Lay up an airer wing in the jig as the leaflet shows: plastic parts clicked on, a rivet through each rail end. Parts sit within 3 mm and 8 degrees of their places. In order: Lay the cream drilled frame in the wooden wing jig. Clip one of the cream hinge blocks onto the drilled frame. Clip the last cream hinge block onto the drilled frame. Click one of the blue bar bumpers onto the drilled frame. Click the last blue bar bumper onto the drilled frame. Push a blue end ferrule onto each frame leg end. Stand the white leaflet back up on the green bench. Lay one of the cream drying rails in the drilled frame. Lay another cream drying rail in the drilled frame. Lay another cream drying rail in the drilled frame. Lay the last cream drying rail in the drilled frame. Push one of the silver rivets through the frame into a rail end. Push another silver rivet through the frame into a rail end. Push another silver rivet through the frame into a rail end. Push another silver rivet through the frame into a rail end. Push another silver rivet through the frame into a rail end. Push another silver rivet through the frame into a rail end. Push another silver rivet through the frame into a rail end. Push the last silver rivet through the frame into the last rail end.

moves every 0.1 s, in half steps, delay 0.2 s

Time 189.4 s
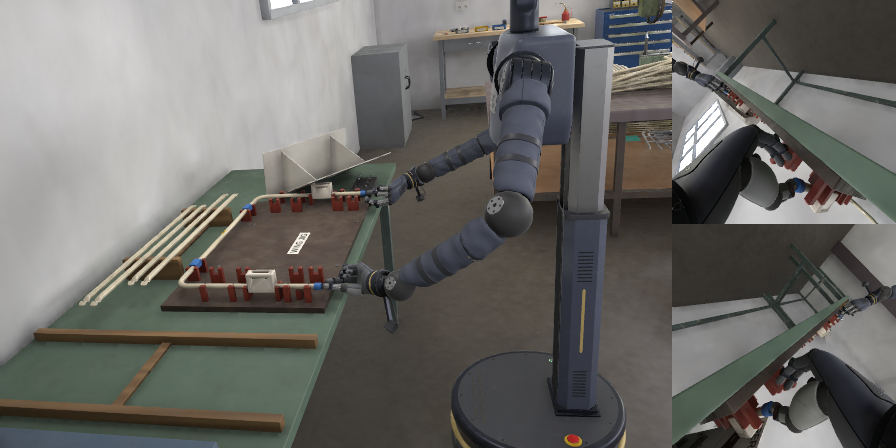C522 R510678750402500522479534408024t514528624i524567625m507567625r490541566l479539559e629631749 L474678591402500520481466408025t514473624i523433626m507434625r490460566l479461559e571618533

Rt501498501
Lt503501502
R469500506t503498501
hold
L469500506
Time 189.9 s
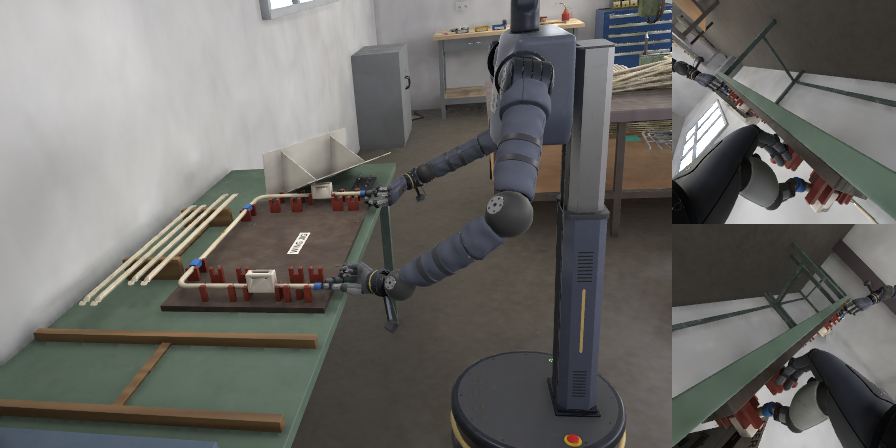C522 R509679750403500523478534409024t513528624i524567625m507567625r490541566l479539559e629632748 L474678591402500520481466408024t515473624i523433626m507434625r490460566l479461559e571618533

R473500507 L470500505
R481500506t503499501 L477500506
R492500503 L490498502t503503501
R505500503 L502498498
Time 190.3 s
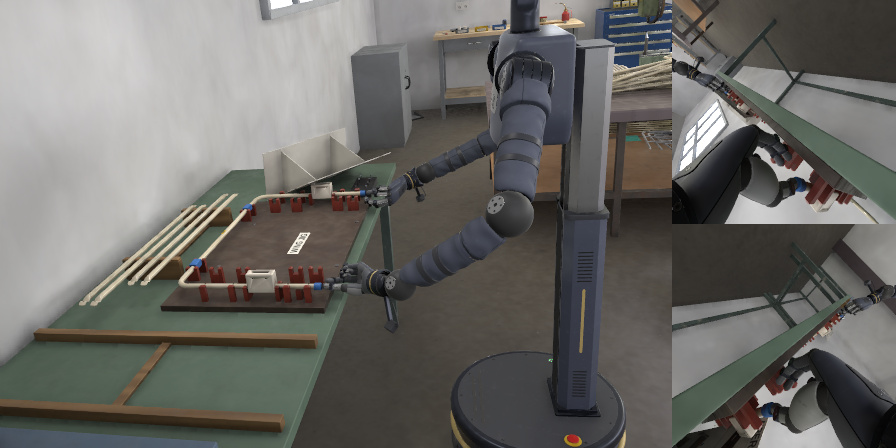C522 R509678750403500523478534409025t514527624i524567625m507567625r490541566l479539559e629632748 L474678590402500520481466408024t515472625i523433626m507434625r490460566l479461559e571618533

R512498512 L506496487
R516494520 L506492477
R508488521t499501500 L498490476t498500499
R493492519t498501499 L487492484t498499499
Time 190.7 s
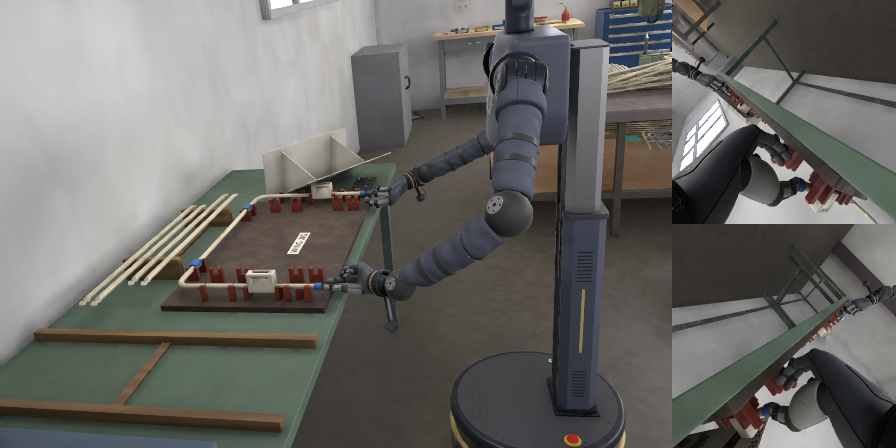C522 R510679751403500522479534408026t517526625i524567625m507567625r490541566l479539559e631631749 L474678590402500521480466408026t517474625i523433626m507434625r490460566l479461559e572617531

R479496516 L475496494t498499499
R473500509 L470502503
R478502504 L477500506
R486500503 L486500503
